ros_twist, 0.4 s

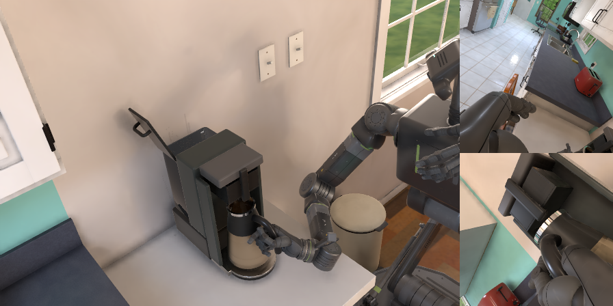R 600 -219 175, 98 -6 17, -13 -90 42, 0, tips 33 81 86, 20 66 127, 5 40 64, -10 34 59, -19 21 74. L 323 62 499, 35 -83 -43, -90 -42 8, 96, tips 15 12 123, 21 -106 124, 4 -106 125, -13 -107 122, -28 -104 102. Camera 1113 455 1115, -46 -66 -59, -77 63 -10

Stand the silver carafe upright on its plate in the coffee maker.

right_twist: {linear: {x: 0.000, y: -0.002, z: -0.009}, angular: {x: 0.00, y: 0.00, z: 0.00}}
right_gripper: {position: 0.000}
right_thumb: {thumb_x: 0.000, thumb_y: 0.000, thumb_z: 0.000}
right_index: {index_x: 0.000, index_y: 0.000, index_z: 0.000}
right_middle: {middle_x: 0.000, middle_y: 0.000, middle_z: 0.000}
right_ring: {ring_x: 0.000, ring_y: 0.000, ring_z: 0.000}
right_little: {little_x: 0.000, little_y: 0.000, little_z: 0.000}
left_twist: {linear: {x: 0.000, y: 0.000, z: 0.000}, angular: {x: 0.00, y: 0.00, z: 0.00}}
left_gripper: {position: 0.096}
left_thumb: {thumb_x: 0.000, thumb_y: 0.000, thumb_z: 0.000}
left_index: {index_x: 0.000, index_y: 0.000, index_z: 0.000}
left_middle: {middle_x: 0.000, middle_y: 0.000, middle_z: 0.000}
left_ring: {ring_x: 0.000, ring_y: 0.000, ring_z: 0.000}
left_little: {little_x: 0.000, little_y: 0.000, little_z: 0.000}
